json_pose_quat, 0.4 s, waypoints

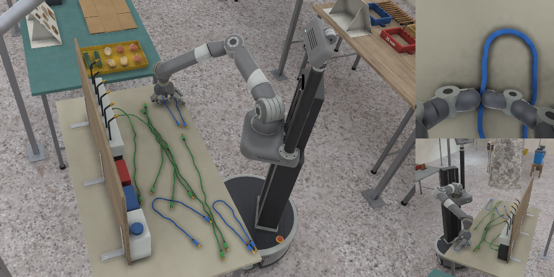R 631 -254 809, 0 -19 -98, -90 -44 9, 0, tips 0 -17 156, 30 106 170, 0 6 159, -30 105 171. Base. Camera 231 1498 2454, 5 -68 -73, -98 -17 9
{"arm": {"position": [0.631, -0.254, 0.809], "rotation": [0.082, 0.846, -0.525, 0.048], "gripper": 0.000, "thumb": [0.000, -0.017, 0.156], "index": [0.030, 0.106, 0.170], "middle": [0.000, 0.006, 0.159], "ring": [-0.030, 0.105, 0.171]}, "base": [0.000, 0.000, 0.000]}

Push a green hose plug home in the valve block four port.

{"arm": {"position": [0.631, -0.255, 0.809], "rotation": [0.074, 0.846, -0.525, 0.055], "gripper": 0.028, "thumb": [0.000, -0.026, 0.158], "index": [0.030, 0.124, 0.157], "middle": [0.000, 0.024, 0.160], "ring": [-0.030, 0.125, 0.157]}}
